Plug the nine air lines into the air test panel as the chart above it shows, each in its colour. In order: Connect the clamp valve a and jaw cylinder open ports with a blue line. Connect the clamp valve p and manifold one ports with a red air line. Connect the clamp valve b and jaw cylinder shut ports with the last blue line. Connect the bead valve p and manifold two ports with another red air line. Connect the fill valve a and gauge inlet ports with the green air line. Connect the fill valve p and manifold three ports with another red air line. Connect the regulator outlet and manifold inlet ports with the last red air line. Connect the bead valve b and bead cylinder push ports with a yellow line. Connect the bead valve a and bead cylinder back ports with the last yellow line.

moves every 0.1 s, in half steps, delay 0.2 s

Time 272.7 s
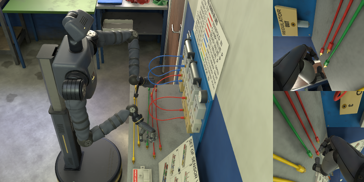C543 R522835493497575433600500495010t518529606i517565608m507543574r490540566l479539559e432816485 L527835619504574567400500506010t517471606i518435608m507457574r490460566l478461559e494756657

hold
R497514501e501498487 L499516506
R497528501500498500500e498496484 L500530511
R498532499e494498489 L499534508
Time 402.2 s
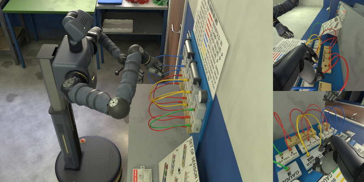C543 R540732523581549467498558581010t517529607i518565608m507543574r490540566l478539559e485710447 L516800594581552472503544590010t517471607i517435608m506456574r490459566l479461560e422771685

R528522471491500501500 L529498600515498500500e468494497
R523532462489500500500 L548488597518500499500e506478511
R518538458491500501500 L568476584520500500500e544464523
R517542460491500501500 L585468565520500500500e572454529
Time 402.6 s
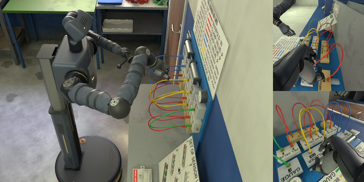C543 R547735518581547465498562578010t517529607i518565608m507543574r490540566l478539559e485712445 L520800614581555478502535593010t517471607i517435608m506456574r490459566l479461560e415771684

R519538460492500499500 L592466544516498498500
R523536462494500499500 L588466523513498499500e585474510
R527532464494500499500 L582468507511498500500e577510492
R538532462 L583468484507500499500e583540475
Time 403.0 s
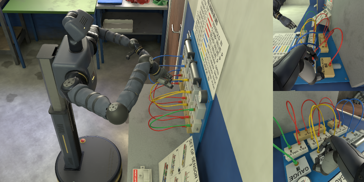C543 R551743510581544462498567574010t517529607i518565608m507543574r490540566l478539559e482717441 L538794627581557485502523597010t517471607i517435608m506456574r490459566l479461560e431763688

R552534459497500501500 L589470460504500500500e595548462
R560536456 L588474442
R562532457 L581478433503500499500
R552528461 L564484436
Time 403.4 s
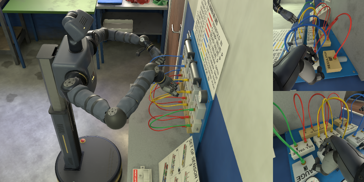C543 R561750502581544460498569572010t517529607i518565608m507543574r490540566l478539559e482722440 L556788622581558488502518598010t517471607i517435608m506456574r490459566l479461560e451772681

R536522468 L547490446
R519520471 L528504455
R508520471 L517516461
R503516477 L507516475
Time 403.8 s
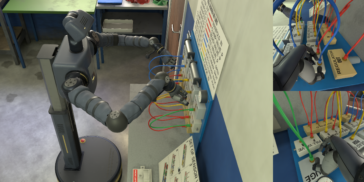C543 R571756493581544460498569572010t517529607i518565608m507543574r490540566l478539559e482725439 L570785610581558489502517599010t517471607i517435608m506456574r490459566l479461560e465776673

hold
hold
L499500502
hold
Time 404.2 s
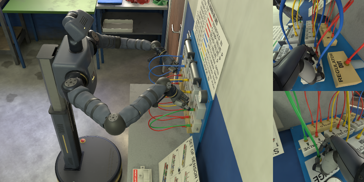C543 R572759490581544461498569572010t517529607i518565608m507543574r490540566l478539559e481726438 L571788606581558488502517599010t517471607i517435608m506456574r490459566l479461560e466777671

hold
L501500498
L503500499
hold
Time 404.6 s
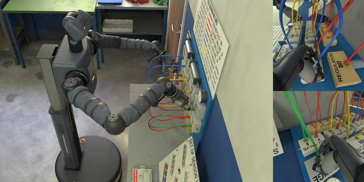C543 R572759490581544461498569572010t517529607i518565608m507543574r490540566l478539559e481726438 L571788606581557488502517598010t517471607i517435608m506456574r490459566l479461560e466777671

hold
R499500497
Rt500503500i500495500 Lt500497500i500504500
R499498497 Lt500496500i501505500
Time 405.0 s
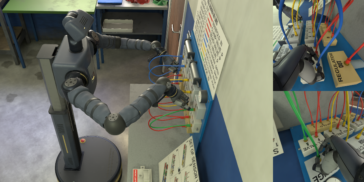C543 R572759490581544461498569572010t517529607i518565608m507543574r490540566l478539559e481726438 L572788606581557488502517598010t517471607i517435608m506456574r490459566l479461560e466778670

Rt500503500i500495500 L499500502i501505500
Rt500503500i501495500 L499500502t500497500i501505500
Li500504500
Rt500503500 Lt500498500
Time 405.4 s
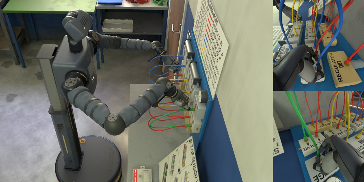C543 R572759490581544461498569572004t518532607i518559608m507543574r490540566l478539559e480726437 L571788606581557488502517598004t517467607i519440608m506456574r490459566l479461560e466777671

Rt500503499 Lt500498500
Lt500497500
Rt500500499i500499499 Lt501498498i501504498l500500499
Rt500501499i500495498m500500499r500500499 Lt500498498i501505498m500500498r500500498l500499498
R501500498t500501501i500500499m499500500r499500500 Lt500498498m500500497
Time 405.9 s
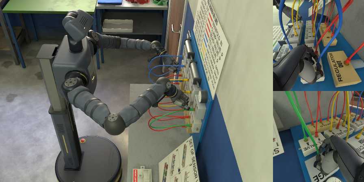C543 R571759490581544461498569572000t517536606i519557608m507543574r490540566l478539559e480726437 L571788606581557488502517598000t518464607i518443608m506456574r490459566l478461559e466777671

R507500499t500502499i500497498r500500499 L504500500t500497498i501505498m500500497r500500497l501499498
R514498497t500502501i500501501r499500500 L508500501t500496498i501505498m500500497r500500497l501499498
R519498497t500499500i500500501 L513500501m500500497l501499498
R521498496t500502500i500498500m500500499r500500499 L518502503t499498500i500503500m500500497r500500497l500500498
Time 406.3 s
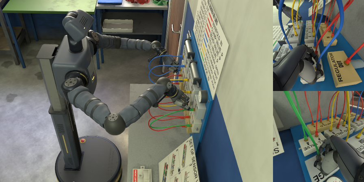C543 R572759489581544460498569572000t518537605i519555607m506543574r490540566l478539559e481726438 L572788606581557488502517598000t519463605i519446607m506456571r490459563l479460557e467778670

R527500494t500504498i501495498m501500497r500500497l501501498 L523504503i500503499m500500497l500500498
R530500491t500506497i501494497 L526504505t499498500m500500497r500499497l500500498
Rt500506498i501493498m500500497r500500497l501501497 L530504506l500499498
R529502493t500506498i501492498m500500497r500500497 L533506505t499497500m500499498r500499498
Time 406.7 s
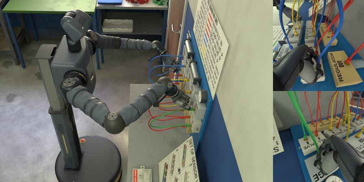C543 R573758489581544461497569572000t519539604i519555605m507543572r490540564l479539558e482727439 L572788606581557488503517598000t519463605i519446606m506456567r490459560l478460554e468778669

Rt500508497i501491497m500500497l500500498 Lt499496499i500505499m500499498r500499498l500499498
Rm500500497r500500497l500500498 L532504507t499494498i501507498m500499498
R524502495m500500497l500500498 Lt499493498r500499498
R519502495t500507497m500500497r500501497l500501498 L530504506m500500499l500500499
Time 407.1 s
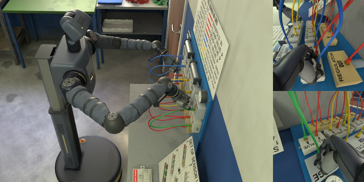C543 R573758489581544461497569572000t519539604i519555605m507543568r490540561l479540555e482727439 L572788606581557488503517598000t519463604i519446606m506455564r490458557l478458552e468778669

R515504496m500500497r500501497l500501498 L522504505i501508498m500500499
R512504498t500506497i501492497 L514502504t499493498
R512504498t500503499i501496499m500500501r500500501l501499501 L514502504t499496500i500504500m500500502r500500502l501501501
Rt499496502i499504501m500500502r500499504l500500503 Lt499503501i499495501m500503505r500501504l501502503
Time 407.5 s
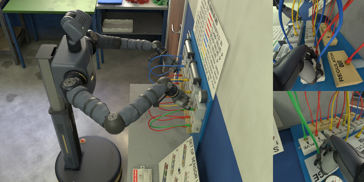C543 R573758489581544461498569572000t519539604i519555606m507543565r490541557l478541552e481727438 L572788606581557488502517598000t519463604i519446606m506455563r490458556l478458551e467778669

Rt499491502i499509502m500500508l500499504 Lt499507502i499490502m500501509r500501506l501502507
Rt499490503i498510502m500500508r500500507 Lt498508502i498489502m500500508r500501504l500501504
Rt499489504i499509503m500500505r500501504 Lt498509504i498489503m500499505
Rt499495501i498507503m500500502r500501503l501500502 Lt498507503i498492502r500500502l500500502
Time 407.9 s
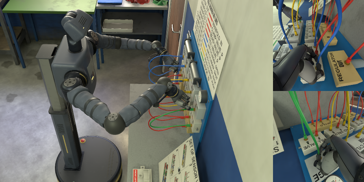C543 R573758489581543461498569572004t518533606i518561606m507543571r490540562l478540556e481727438 L573788606581557488502517598004t519467604i519440606m506457571r490459562l479461557e468778670

Rt500499499i498508504m500500501r500500502 L503504499t500501501i500499501m500500502l501501503
Rt500501499i498509505 Li500502500r500500502
Rl500500502 Lt500498499r500500502
R506504501i499502502
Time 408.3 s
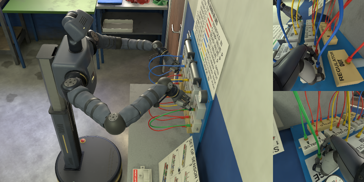C543 R573758489581543461498569572011t517529606i517566608m507543574r490540566l479540558e481727438 L574788606581557488502517598012t517472607i517434608m506456574r490459564l479461559e468778669

Ri501496499 Lr500501501
Lr500501501
Rl500499500
Ri500498499 L500500500
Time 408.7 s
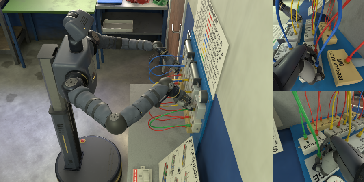C543 R574759489581544461498569572011t517529607i517566609m507543574r490540566l478540559e482727438 L574788606581557488502517598010t517471606i517435608m506456574r490460565l479462559e468778669

hold
R500500500
hold
hold
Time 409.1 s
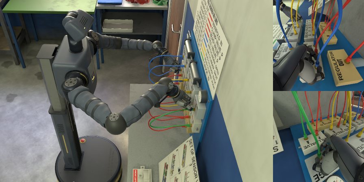C543 R574759489581544461498569572010t517529607i517565608m507543574r490540566l478539559e481727438 L574788606581557488502517598010t517471606i517435608m506456574r490460566l479462560e468778669

R476486509e492486494 L476484505
R450472520 L452472516
R426458525 L433478543
R414450524 L423494567
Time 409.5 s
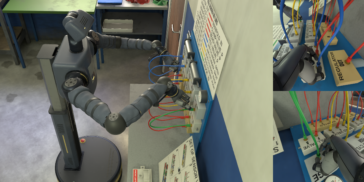C543 R569756491581544461498569572010t517529607i517565608m507543574r490540566l478539559e480724437 L570785608581557489502517599010t517471606i517435608m506456574r490460566l479462560e464776673

R408448517 L418506578
R410452511500500500500 L417510571
R423464506 L428508545
R440474502e475482487 L440504524
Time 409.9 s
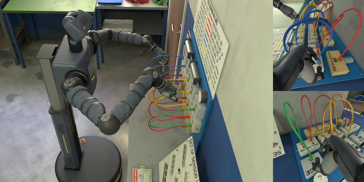C543 R551746495581543461498569572010t517529607i517565608m507543574r490540566l478539559e473721433 L552785623581557488502517598010t517471606i517435608m506456574r490460566l479462560e445766685

R450480500 L448502515
R450480500 L450502511
R445478500 L445502507e446488505
R441478501 L437500504e433526493
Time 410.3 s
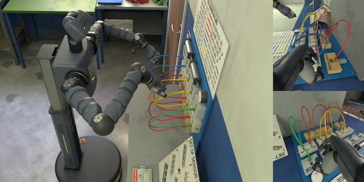C543 R538741495581543461498569572010t517529607i517565608m507543574r490540566l478539559e468718430 L540786626581557488502517598010t517471606i517435608m506456574r490460566l479462560e433756691

R439480500 L433500504e425552481
R433476499 L427500503e417562471
R418472497 L412500501
R416472498 L409500500
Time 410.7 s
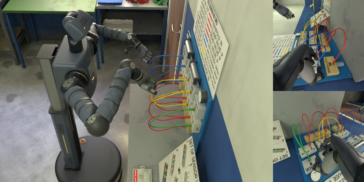C543 R525736495581543461498569572010t517529607i517565608m507543574r490540566l478539559e463716427 L526786627581557488502517598010t517471606i517435608m506456574r490460566l479462560e417765687

R429478498 L422500499
R455486498 L451500498
R485494500 L480502500
hold
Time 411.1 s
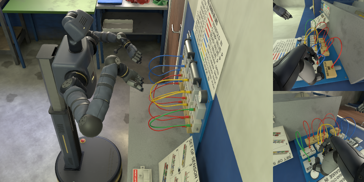C543 R510731494582543461498569572010t517529607i517565608m507543574r490540566l478539559e457714425 L510785627581557489502517599010t517471606i517435608m506456574r490460566l479462560e399771679

hold
R500500500
hold
hold
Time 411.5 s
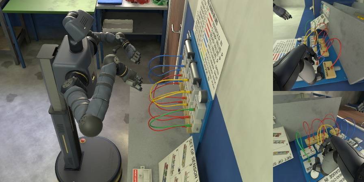C543 R510731495581543461498569572010t517529607i517565608m507543574r490540566l478539559e457714425 L510786627581557488502517598010t517471606i517435608m506456574r490460566l479462560e399772678

hold
hold
hold
hold
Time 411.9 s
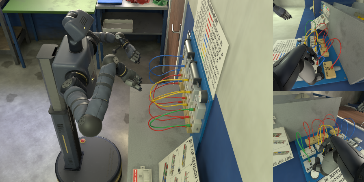C543 R510731495581543461498569572010t517529607i517565608m507543574r490540566l478539559e457714425 L510786627581557488502517598010t517471606i517435608m506456574r490460566l479462560e399772678

hold
hold
hold
hold
hold
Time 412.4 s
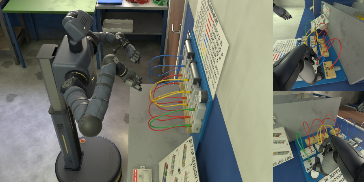C543 R510731495581543461498569572010t517529607i517565608m507543574r490540566l478539559e457714425 L510786627581557488502517598010t517471606i517435608m506456574r490460566l479462560e399772678

hold
hold
hold
hold
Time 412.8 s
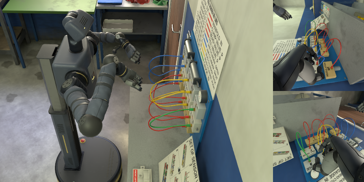C543 R510731495581543461498569572010t517529607i517565608m507543574r490540566l478539559e457714425 L510786627581557488502517598010t517471606i517435608m506456574r490460566l479462560e399772678

done
